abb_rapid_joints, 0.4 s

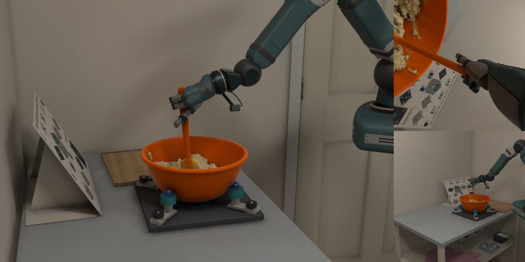R joints -37 30 110 -35 -77, 617 384 276, 94 -3 -34, 3 100 1, 0, tips 65 96 79, 23 46 56, 5 45 54. Torso joints 712. Base. Camera 29 1611 606, 36 -89 -28, -93 -38 0
MoveAbsJ [-37.0,30.0,110.4,-35.0,-77.1], vmax, fine, tool0;
g_MoveTo 0.0;
Set_thumb [65.4,95.5,79.1];
Set_index [22.7,46.1,56.2];
Set_middle [4.9,45.2,54.0];
Set_torso [712.3];
Set_base [0.0,0.0,0.0];

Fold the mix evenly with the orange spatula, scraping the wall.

MoveAbsJ [-41.2,29.6,110.6,-35.5,-77.3], vmax, fine, tool0;
Set_thumb [63.9,95.6,79.7];
Set_index [22.7,47.0,54.9];
Set_middle [4.9,47.2,52.1];
Set_base [0.1,0.0,0.0];
